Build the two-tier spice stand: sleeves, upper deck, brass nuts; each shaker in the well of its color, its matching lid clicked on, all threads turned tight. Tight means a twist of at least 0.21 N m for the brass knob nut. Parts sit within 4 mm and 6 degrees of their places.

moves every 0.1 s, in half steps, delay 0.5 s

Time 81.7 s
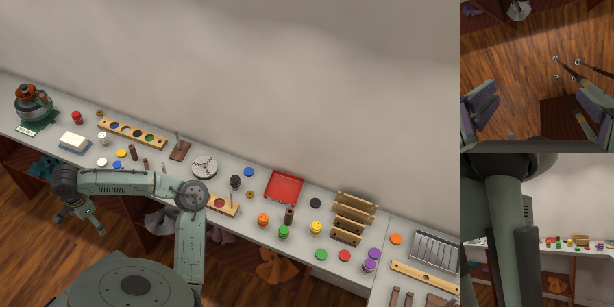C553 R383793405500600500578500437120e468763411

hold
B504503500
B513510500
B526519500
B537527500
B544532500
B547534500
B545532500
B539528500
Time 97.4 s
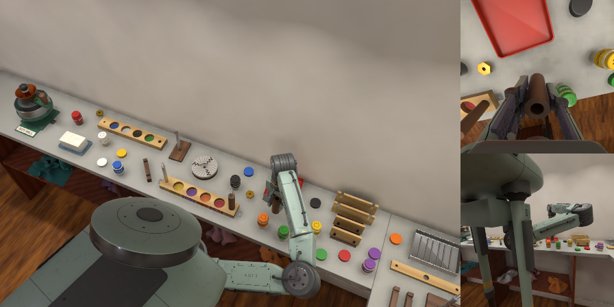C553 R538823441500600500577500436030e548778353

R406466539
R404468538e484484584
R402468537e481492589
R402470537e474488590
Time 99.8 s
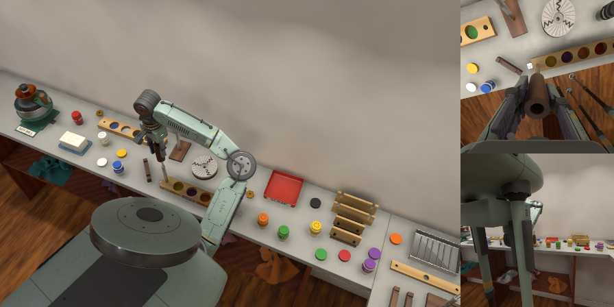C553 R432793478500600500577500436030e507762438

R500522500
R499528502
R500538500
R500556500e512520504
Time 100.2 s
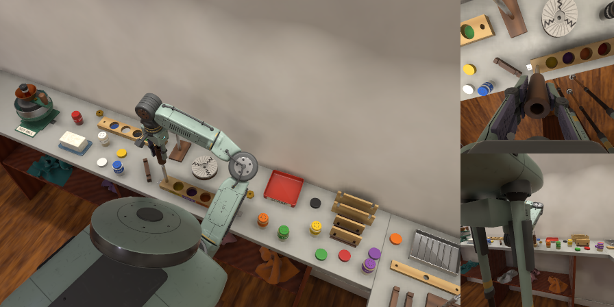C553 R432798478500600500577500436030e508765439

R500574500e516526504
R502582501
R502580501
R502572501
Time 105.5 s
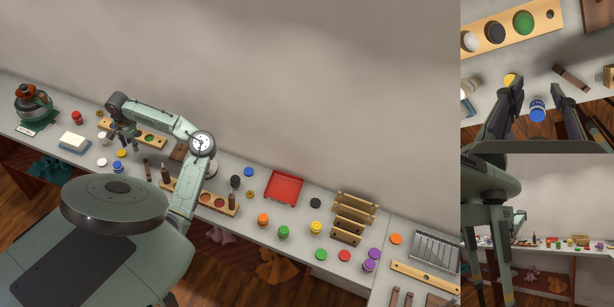C553 R392825512500600500577500436046e472777471

R500500500 B501542500
B501541500
B501540500
B501537500
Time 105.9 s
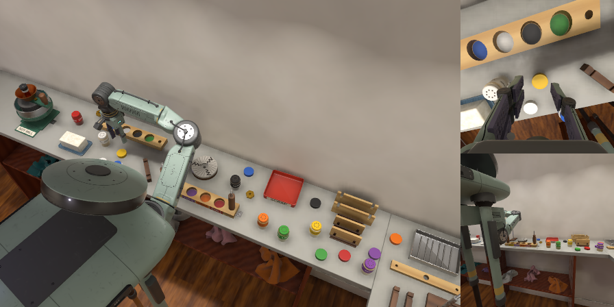C553 R376825526500600500577500436046e454777486

B501533500
B501530500
B501527500
B501522500
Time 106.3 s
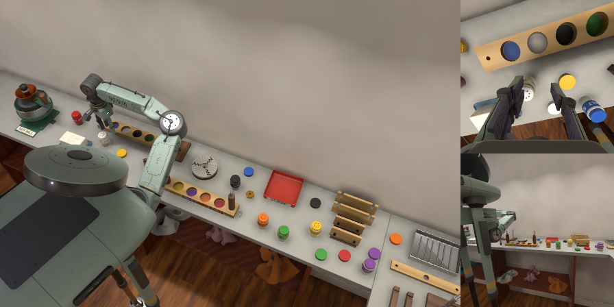C553 R364825536500600500577500436046e444777495

B501518500
B500514500
B500510500
hold
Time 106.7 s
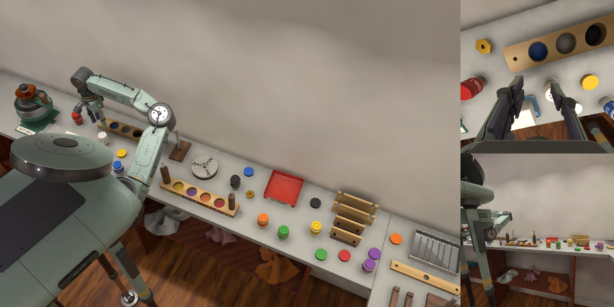C553 R352826547500600500577500436046e431777506

hold
hold
hold
hold
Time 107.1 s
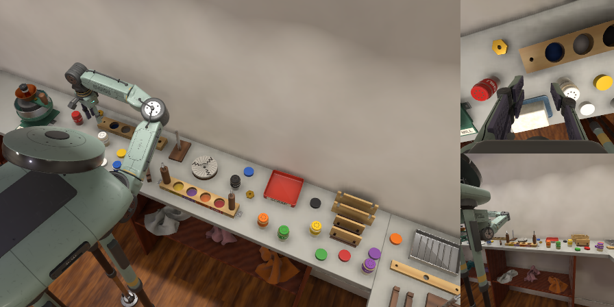C553 R346826551500600500577500436046e426777511

R476498512500506500500
R451496524500512500516
R430498536500518500500
R420500542500524500500e409500520
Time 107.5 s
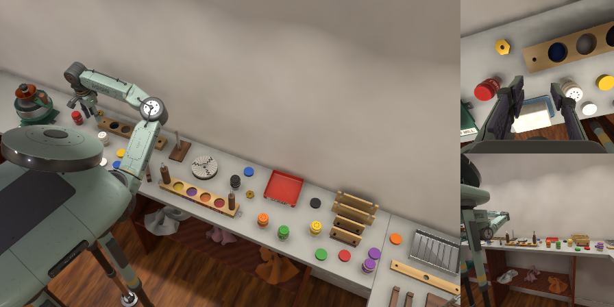C553 R346825551500600500577500436046e426777511

R417502543500526500500e404500516
R423506539502522501500
R441516531502518501500
R463522519502512501500
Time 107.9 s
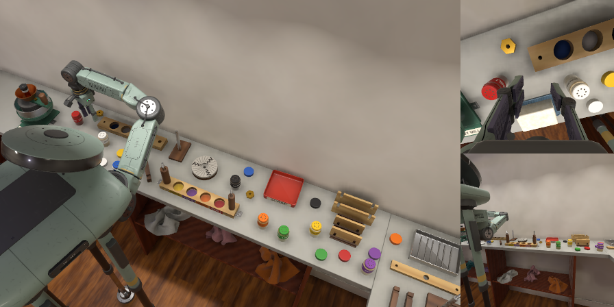C553 R341825554500600500574500433047e420777513

R486516511
hold
hold
hold
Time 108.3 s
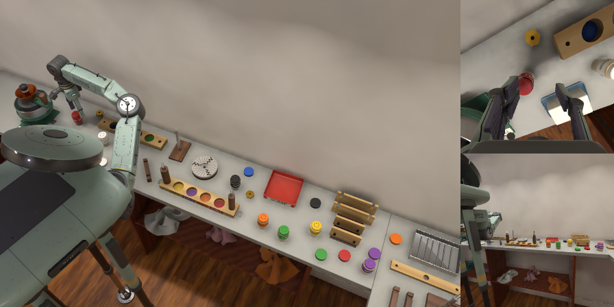C553 R325825563500600499562499421062e401778516

R498516499
R496530498
R498536499
R500530500500500500482
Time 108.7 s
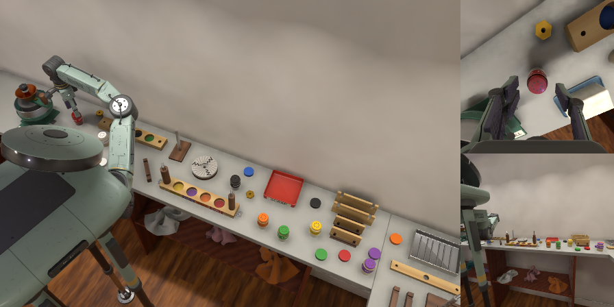C553 R320829565500600499557500418062e395780517

R502520501
R500510500e500498500
R500504500
hold
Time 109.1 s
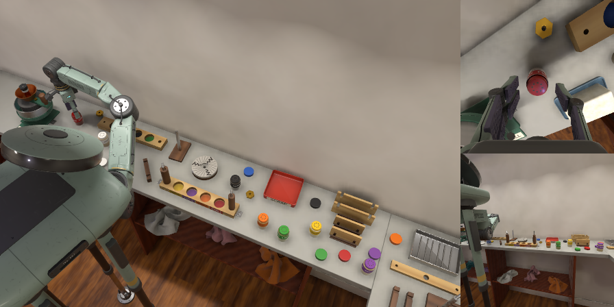C553 R319832565500600500557500418062e396782518

hold
R500500500500500500492
hold
hold
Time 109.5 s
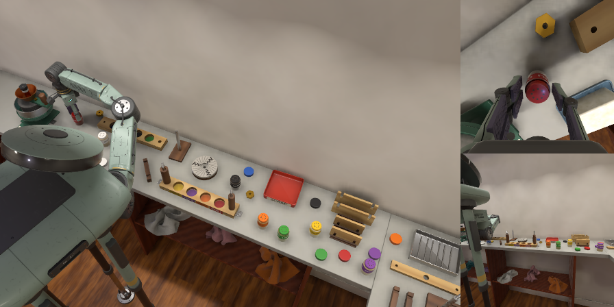C553 R319836565500600500557500418046e396784518

hold
hold
R500500500500500500494
hold
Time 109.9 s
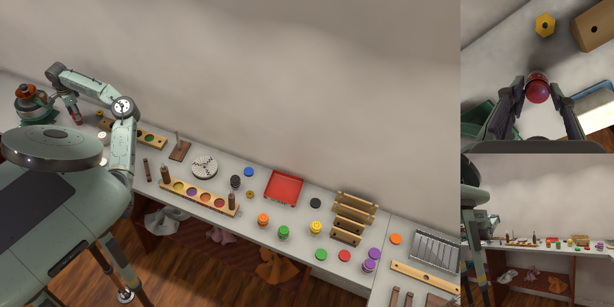C553 R319836565500600500557500418041e396783518

hold
R510474494
R523448485
R549434471
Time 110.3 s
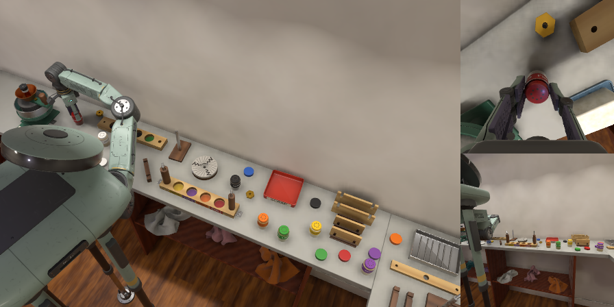C553 R319836565500600500557500418041e396783518

R568444459500500500500e575460480
R581456452e590462474
R587464446e595470468
R590474443e594480465
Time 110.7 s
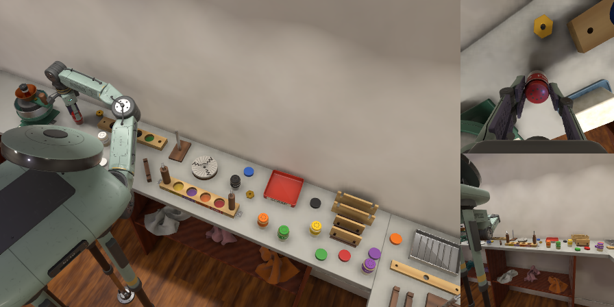C553 R321833564500600500557500418040e397783518

R593478442e595484459
R595484443e593490456
R596486441e594494449
R593490442498502499500e589496445
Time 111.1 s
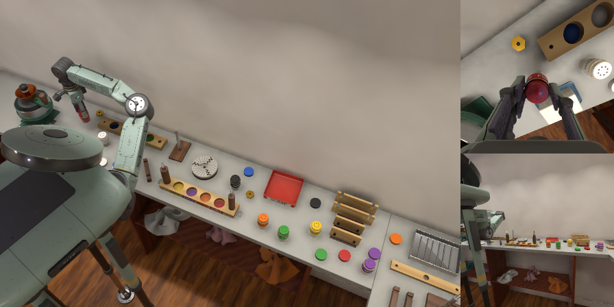C553 R335822555499600501557501418040e412775514

R592492444e585500440
R595494443498504499500e583504435
R596494441498506499500e580508429
R596496441498506499500e577514425
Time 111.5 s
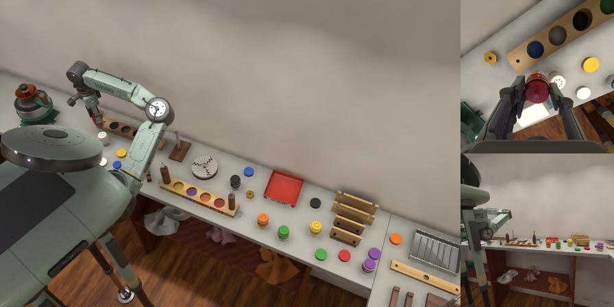C553 R357817542499600501557501418040e438771502

R596496439498506499500e573516419
R593496442496506498500e568518416
R594498440498506499500e562522410
R596498439498506499500e560530405
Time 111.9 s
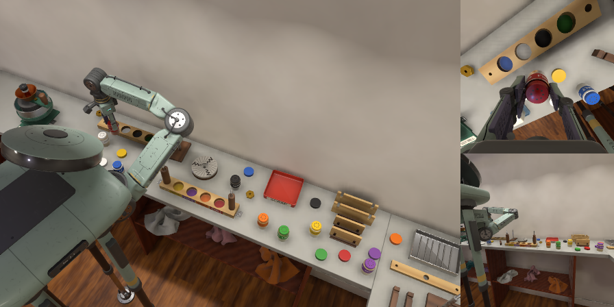C553 R377816530500600501555501416040e456772488

R593498442498506499500e550510391
R591500441497506501500e539498376
R592498439498506499500e529494369
R595500439498506499500e520502369
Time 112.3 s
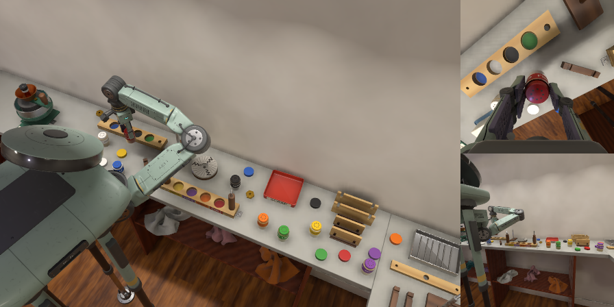C553 R394815519500600501552501414040e467774475

R593500438e508500367
R590502439e496498368
R590502439e485494368
R591504437e480506377
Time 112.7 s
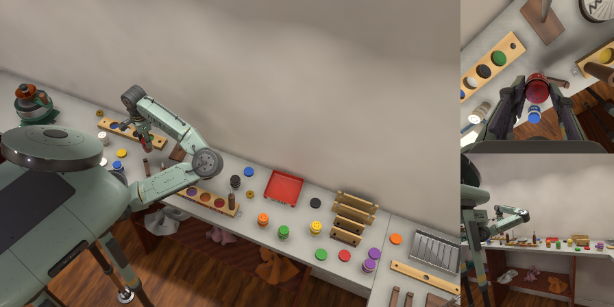C553 R416815505500600501547501412040e480778445

R589504436e472506384
R589506436e459496387
R586508434e456498398
R587510432e452502405
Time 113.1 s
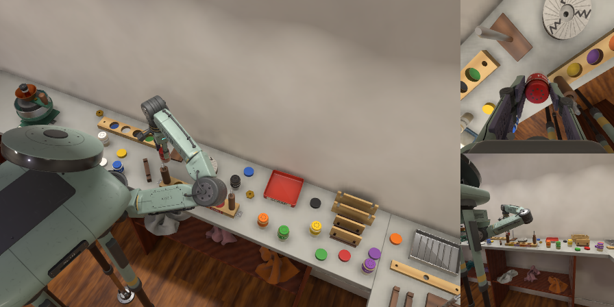C553 R433815494500600500546501411040e481778424

R584512433e453504417
R585516431e449498424
R581518434e452498437
R582524432e462516447
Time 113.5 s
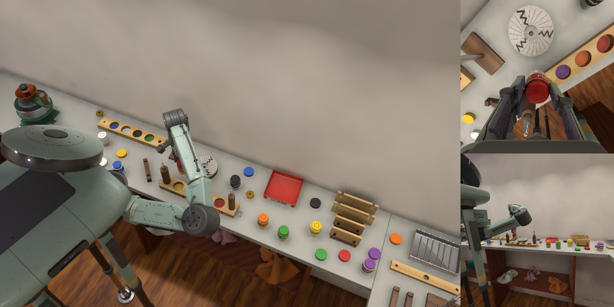C553 R452817480499600500546500411040e475779398

R577528438e468516457
R559534452e469500468
R540534467e479498480
R519522485e491504491
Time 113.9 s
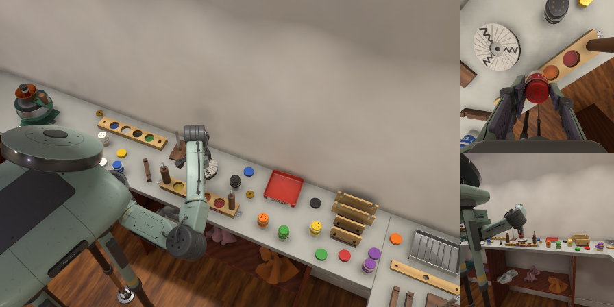C553 R470820465499600500546500411040e465780379

hold
hold
hold
R501506503
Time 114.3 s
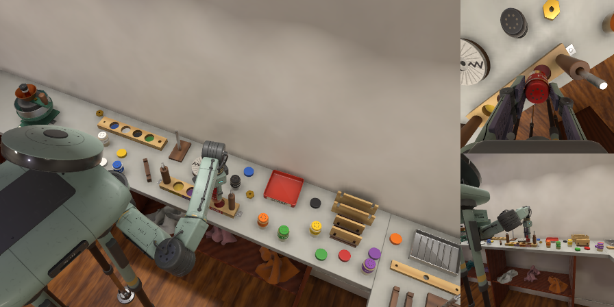C553 R485827453500600500546500411040e456782369

R503512504
R501520503
R499524502
R500524500
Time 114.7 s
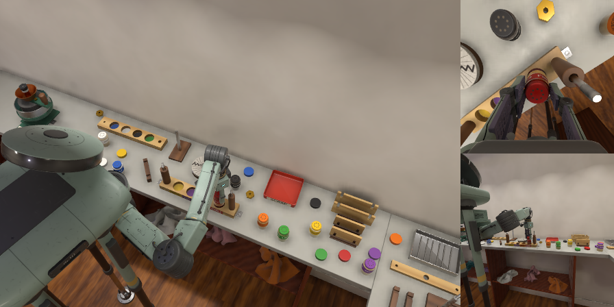C553 R486828452500600500546500411040e456782368

R500516500
R500508500
hold
hold
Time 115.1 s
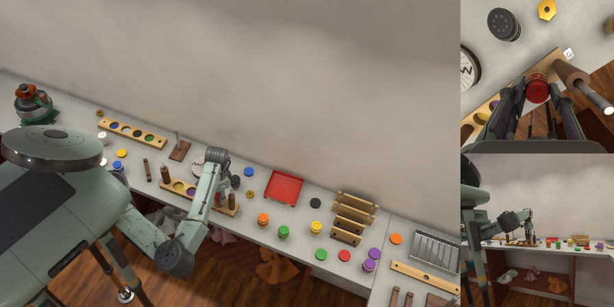C553 R486831453500600500546500411041e456783368

R500502500499500502515
hold
R500500500
hold
hold
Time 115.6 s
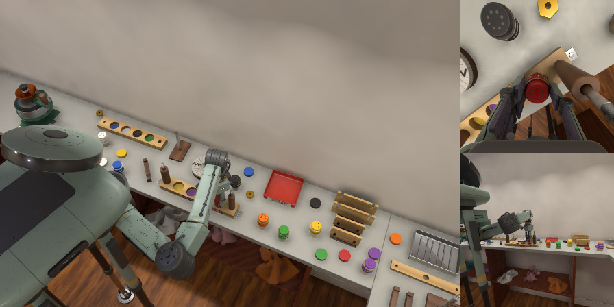C553 R486834453500600500546500411040e457785368

hold
R500484500
R500454500e495474504
R499436493e488466501
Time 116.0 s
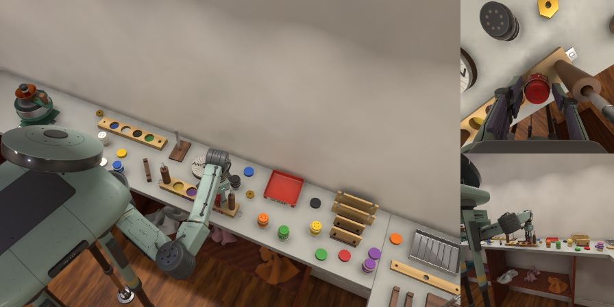C553 R486835453499600499546500411055e457785368

R502434479
R504446453
R507460425e450496458
R514476413500502500506e439494453
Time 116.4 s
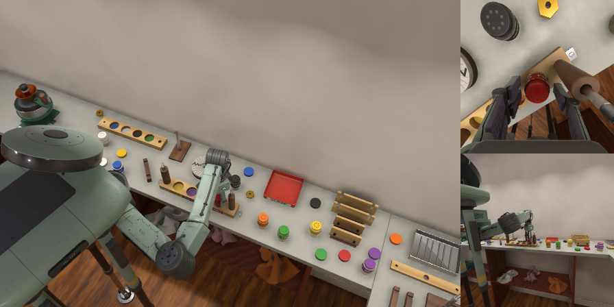C553 R486832453499600500546500411056e457783369

R525488416e449500463
R546502436500500500500e469492482
R571512458e494482503
R592518478e525488522
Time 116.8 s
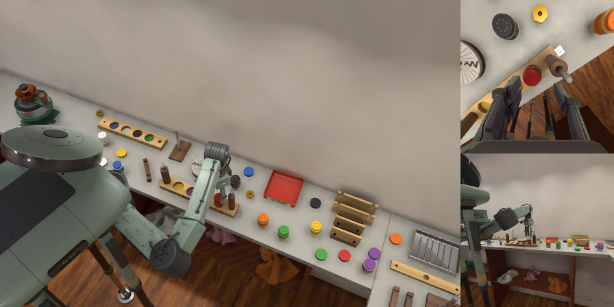C553 R487820448500600500546500411056e453780367

R603522497e551504536
R605528511e563514544
R604530517e563516548
R591532515e554518544
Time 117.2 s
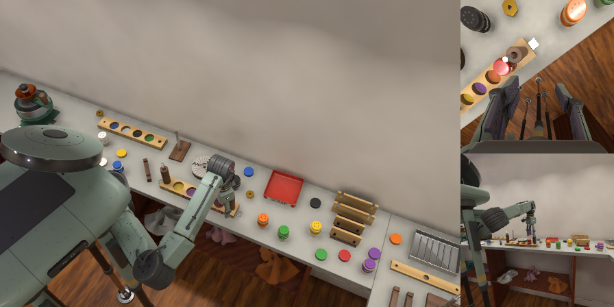C553 R492817431500600500546501411062e443779359

R570532513e541518535
R540526509
R518514505
hold
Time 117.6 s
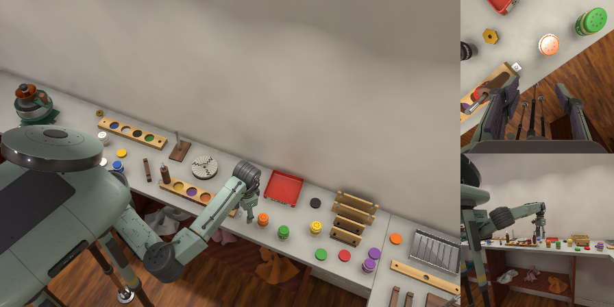C553 R513822429499600500546501411062e452779366

hold
R502516501
R502532501
R500536500
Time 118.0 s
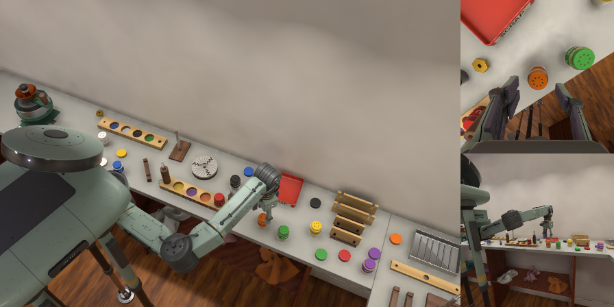C553 R527828431499600500546501411062e461783373

R500530500500500500482
R500520500
R500512500
R500504500
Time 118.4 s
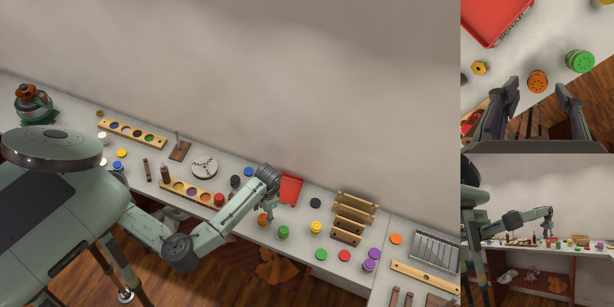C553 R528829432500600500546500411062e461783373

hold
R500498500500500500492
hold
R500500500
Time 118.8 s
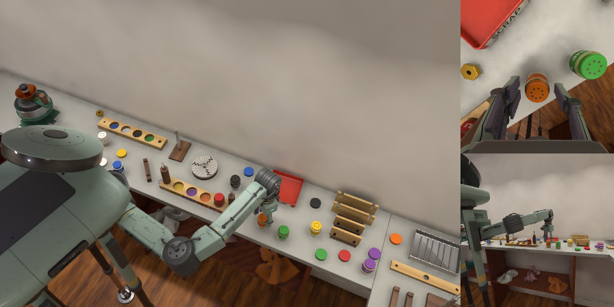C553 R528836432500600500546500411055e461787372

hold
R500500500500500500494
hold
hold
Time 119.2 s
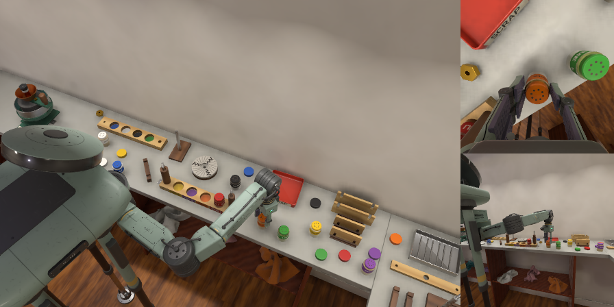C553 R528836432500600500546500411041e461787372

R480474499e485482490
R458448499e472464484
R432432496
R415436494
R403440495
